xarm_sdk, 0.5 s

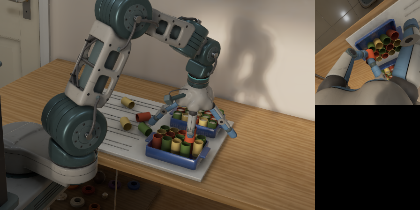R 389 -340 123, 11 3 -99, 97 20 11, 0, tips 0 -10 157, 116 0 145, 0 8 157, -120 0 142. Base. Camera -736 -620 764, 85 29 -44, 37 -93 9
arm.set_servo_cartesian([388.8, -340.0, 123.3, 173.6, -0.3, 101.8])
arm.set_gripper_position(0)
arm.move_thumb(0.0, -10.3, 157.2)
arm.move_index(115.5, 0.0, 144.6)
arm.move_middle(0.0, 8.0, 156.8)
arm.move_ring(-119.7, 0.0, 142.1)
base.move(0.0, 0.0, 0.0)

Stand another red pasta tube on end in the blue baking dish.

arm.set_servo_cartesian([389.4, -362.2, 115.5, 169.8, -0.5, 97.1])
arm.set_gripper_position(1)
arm.move_thumb(0.0, -8.8, 156.6)
arm.move_index(115.6, 0.0, 144.5)
arm.move_middle(0.0, 5.5, 155.7)
arm.move_ring(-120.2, 0.0, 141.9)
